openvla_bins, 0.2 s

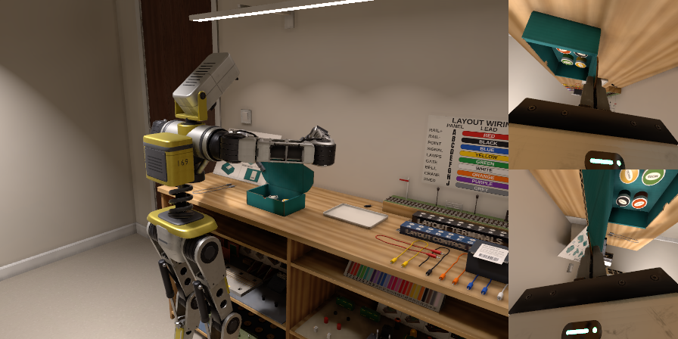R 195 -58 1753, -32 40 86, -63 59 -51, 2. L 48 -3 1938, 53 79 -29, 69 -22 69, 2. Base. Camera 647, -1 -97 -26

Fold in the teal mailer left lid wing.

126 130 126 149 133 108 0 128 128 128 128 128 128 0 128 128 128
